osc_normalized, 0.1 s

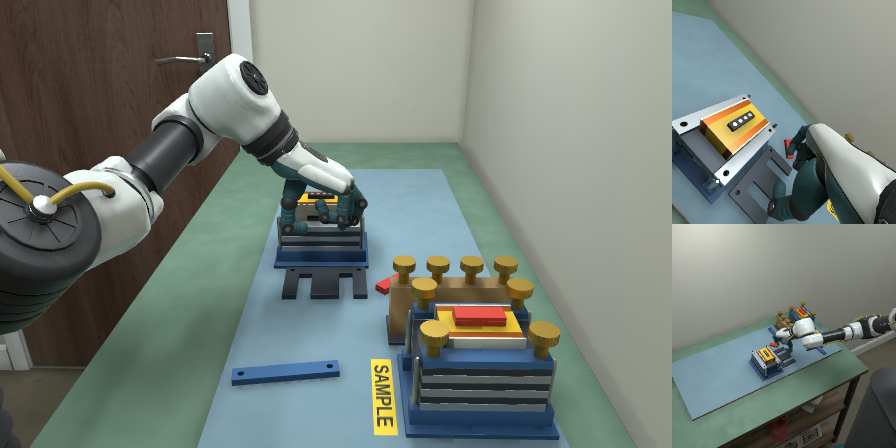R 387 -488 85, -1 0 -100, 56 -83 0, 25, tips 16 19 107, 16 74 108, 6 44 74, -10 40 66, -21 39 60. Base. Camera -217 -748 398, 85 34 -41, 37 -93 -1

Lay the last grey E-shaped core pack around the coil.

[-0.004, -0.005, -0.067, 0.003, -0.010, -0.079, 0.49, 0.000, 0.000, 0.000, 0.000, 0.000, 0.000, 0.000, 0.000, 0.000, 0.000, 0.000, 0.000, 0.000, 0.000, 0.000, 0.000, 0.000, 0.000]
